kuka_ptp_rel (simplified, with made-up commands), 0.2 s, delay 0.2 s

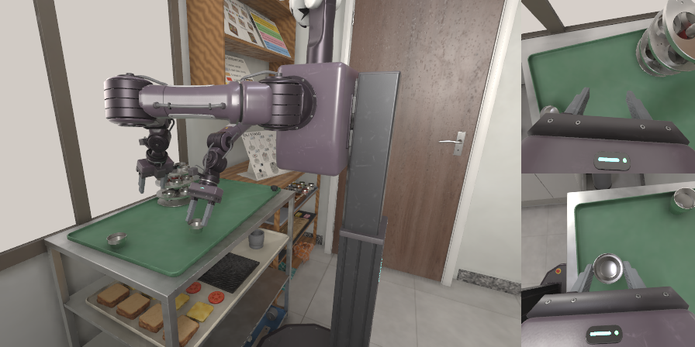R joints 86 11 -112 97 -35 -3 -98, 393 149 72, 0 53 -85, 100 2 1, 54. L joints 91 38 -101 92 -59 -15 -55, 611 133 148, 43 -12 -90, -28 -96 0, 68. Torso joints 754. Base. Camera -169 769 464, 45 -85 -27, -88 -47 1

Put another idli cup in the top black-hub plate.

R: PTP_REL {A1 1.90, A2 2.89, A3 2.21, A4 -1.66, A5 -2.54, A6 0.26, A7 4.81}
R: GRIP(49.0)
L: PTP_REL {A1 -2.24, A2 7.73, A3 -0.92, A4 2.86, A5 4.26, A6 -2.88, A7 -1.28}
